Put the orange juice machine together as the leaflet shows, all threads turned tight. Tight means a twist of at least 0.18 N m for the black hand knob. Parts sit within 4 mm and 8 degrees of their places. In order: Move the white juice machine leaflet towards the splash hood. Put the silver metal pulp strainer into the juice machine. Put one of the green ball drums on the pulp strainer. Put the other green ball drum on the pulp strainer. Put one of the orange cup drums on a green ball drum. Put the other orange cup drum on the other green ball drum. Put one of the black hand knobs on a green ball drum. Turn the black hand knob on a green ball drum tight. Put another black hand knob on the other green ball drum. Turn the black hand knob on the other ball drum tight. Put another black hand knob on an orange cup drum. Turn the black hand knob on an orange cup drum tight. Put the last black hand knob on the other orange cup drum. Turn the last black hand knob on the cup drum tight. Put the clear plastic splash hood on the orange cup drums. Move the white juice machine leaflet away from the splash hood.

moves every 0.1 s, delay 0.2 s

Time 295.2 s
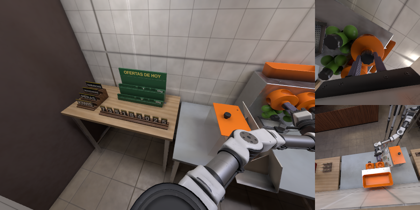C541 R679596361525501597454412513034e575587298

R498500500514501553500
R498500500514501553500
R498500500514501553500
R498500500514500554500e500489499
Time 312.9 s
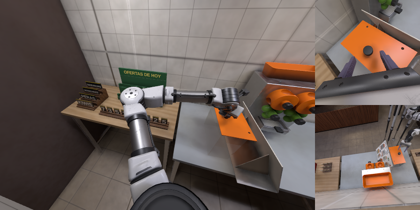C541 R595602354552575541562500421071e475562330

R508511505500499500500
R515521510
R516523511501499501500
R512517509
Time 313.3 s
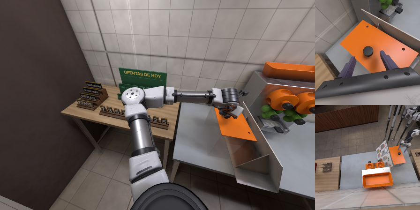C541 R598606356552575541562500422071e478564331

R509513506
R508512507500500499460
R506509505500500499460
R503504503500500500460
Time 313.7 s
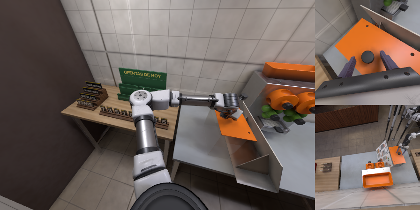C541 R602611359551575542563501422071e482567333

R501501501
R500500500500500500463
hold
hold
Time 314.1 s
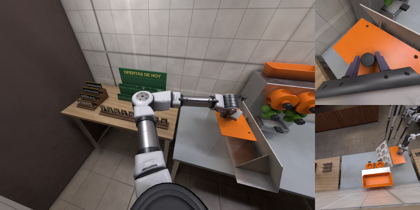C541 R603613360551575542563501422035e483568333

hold
hold
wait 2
R500494500
R499486501500499500500e502489499
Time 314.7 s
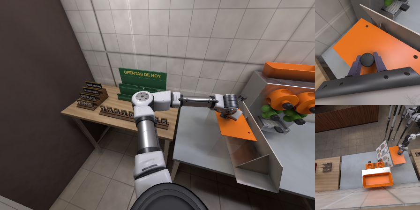C541 R603613360551575542563501422035e483568333

R496471503501497500500e499480497
R489460504501494500500e495475495
R479452506501489500500e491473493
R472451509501485500500e488471491
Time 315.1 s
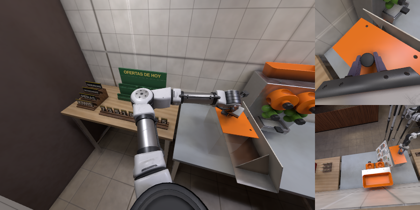C541 R601604361549575544566501425035e482562332

R469452510501483499500e488470489
R469453510500482499500e490470488
R470452508500482500500e493473489
R470452507501481500500e497485494
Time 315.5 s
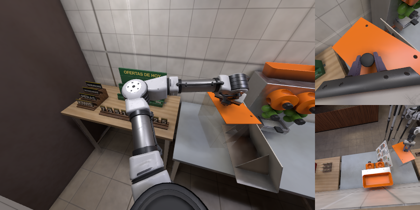C541 R589585365537575554582501443035e478550328

R469453506501481500500e498491496
R469453506501481499500e501494498
R469452504500482499500e501487495
R469451501500481500500e501477490
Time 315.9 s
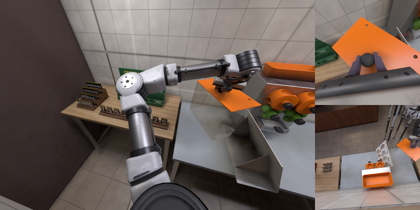C541 R578568368523575562593501464035e477545326

R468451497500481500500e500471486
R469451493501481500500e501470484
R471452487501482500500e501470483
R474456480501482500500e503471483
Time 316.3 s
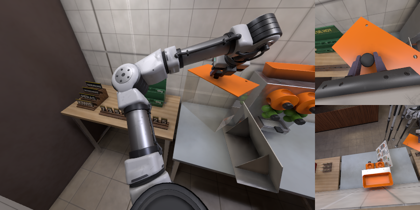C541 R565549367506575565600501490035e477537322

R481466477501485500500e503476485
R489478479501489500500e503483489
R495489487e502492494
R499496495500498500500e501497498
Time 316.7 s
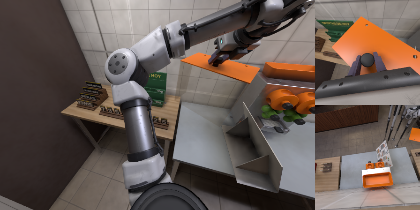C541 R555533359489575565599501515035e479524315

R500499499e500500499
Re500499499
hold
hold
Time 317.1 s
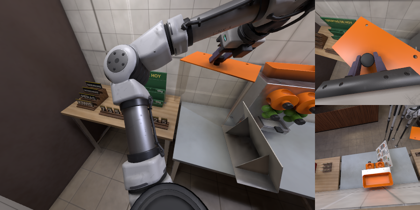C541 R555532358488575565599501517035e479523314

hold
B500498500
B500495500
B499492500
B499489500
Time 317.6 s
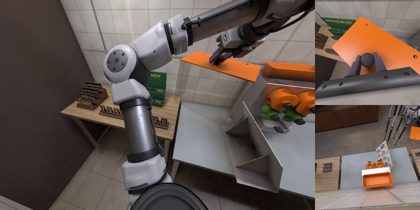C541 R555532358488575565599501517035e479523314

B499485500
B499481500
B498478500
B498476500
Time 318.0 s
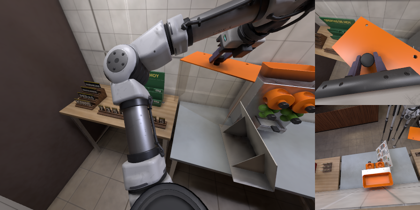C541 R555532358488575565599501517035e479524314

B498473500
B498470500
B497467500
B497465500
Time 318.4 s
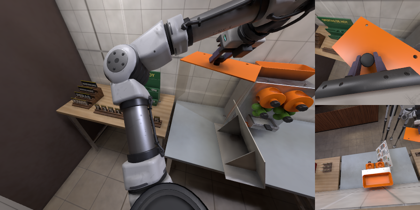C541 R555532358488575565599501517035e479524314

B497462500
B497460500
B497459500
B497457500
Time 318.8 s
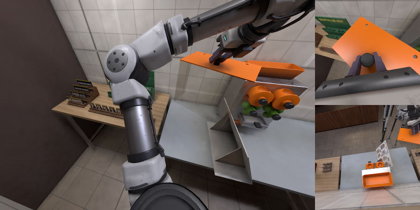C541 R555532358488575565599501517035e479524314

B497456500
B496454500
B496454500
B496453500
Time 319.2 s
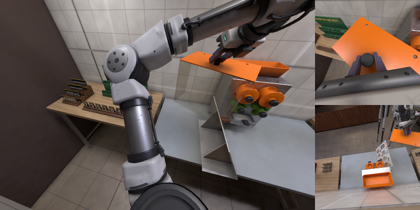C541 R555532358488575565599501517035e479524314

B497453500
B497452500
B497452500
B496453500
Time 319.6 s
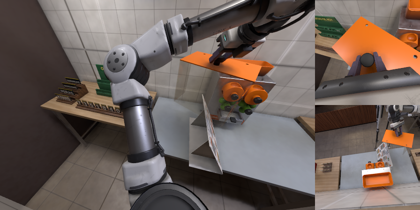C541 R555532358488575565599501517035e479524314

B496454500
B496455500
B497456501
B497457500
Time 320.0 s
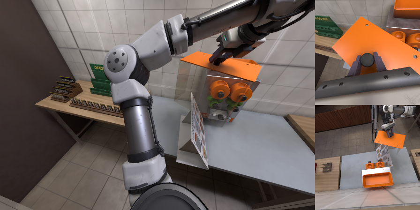C541 R555532358488575565599501517035e479524314

B497458500
B497460500
B497463500
B497465500
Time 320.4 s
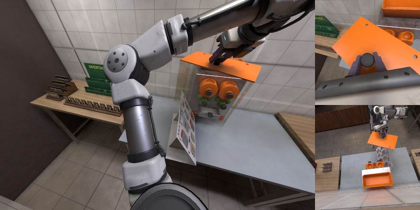C541 R555532358488575565599501517035e479524314

B497467500
B498470500
B498473500
B498475500
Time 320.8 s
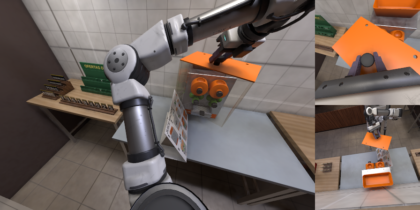C541 R555532358488575565599501517035e479524314

B498478500
B499482500
B499485500
B499488500
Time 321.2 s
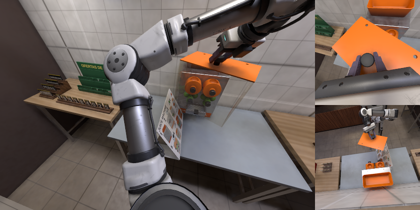C541 R555532358488575565599501517035e479524314

B499492500
B500496500
hold
hold
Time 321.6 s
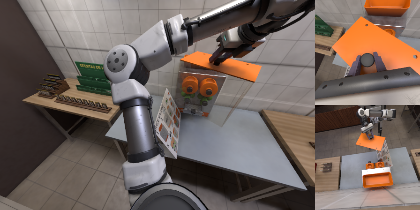C541 R555532358488575565599501517035e479524314

hold
hold
hold
hold
R497497498500497499500
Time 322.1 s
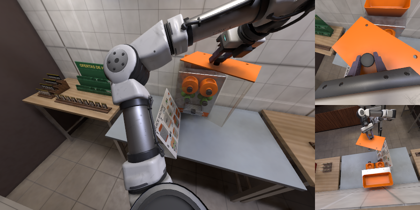C541 R555532358488575565599501517035e479524314

R495498500499493499500
R498510512499488499500
R503526525499485499500
R507536533499484499500
R508536533499484499500
